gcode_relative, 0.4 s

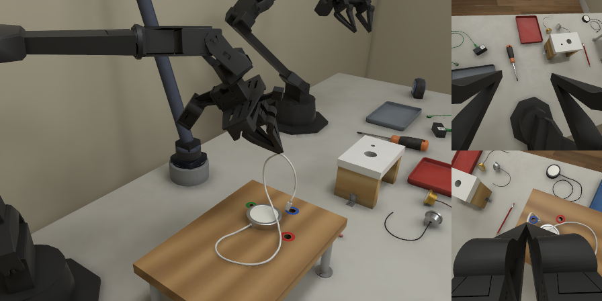R 316 -144 236, 43 31 -85, 41 -90 -12, 0. L 224 503 314, 55 -28 -79, -31 -94 11, 66. Camera 588 -669 540, -51 72 -47, 82 58 0

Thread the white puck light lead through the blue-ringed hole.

T1 G91 G1 X0.1 Y0.9 Z-2.6 A5.1 B-0.2 C-0.3 S0.1
